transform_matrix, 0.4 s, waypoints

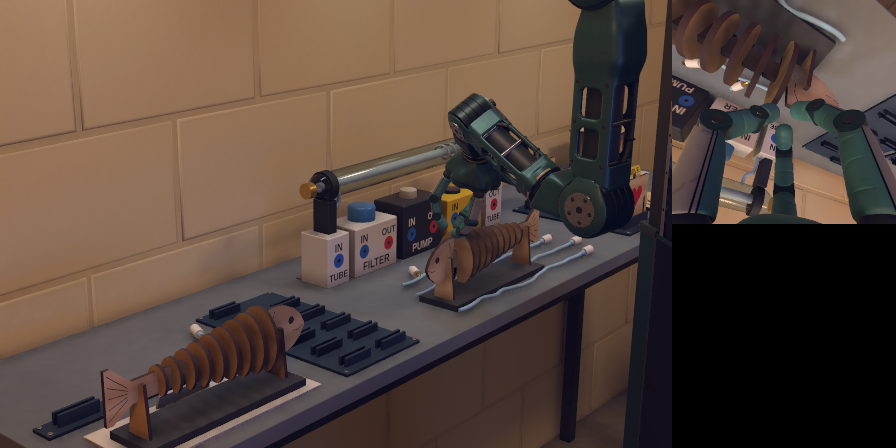R 194 -308 146, 21 -29 -94, 80 60 0, 14, tips 0 -14 151, 14 8 152, -14 8 152. Base. Camera 781 1484 711, -20 -94 -29, -98 20 0
matrix: -0.561 0.801 0.208 0.194 0.748 0.598 -0.286 -0.308 -0.354 -0.005 -0.935 0.146; gripper: 0.014; thumb: 0.000 -0.014 0.151; index: 0.014 0.008 0.152; middle: -0.014 0.008 0.152
base: 0.000 0.000 0.000

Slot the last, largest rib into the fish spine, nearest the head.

matrix: -0.561 0.801 0.209 0.194 0.753 0.599 -0.273 -0.307 -0.344 0.004 -0.939 0.155; gripper: 0.046; thumb: 0.000 -0.040 0.154; index: 0.027 0.015 0.152; middle: -0.027 0.016 0.152
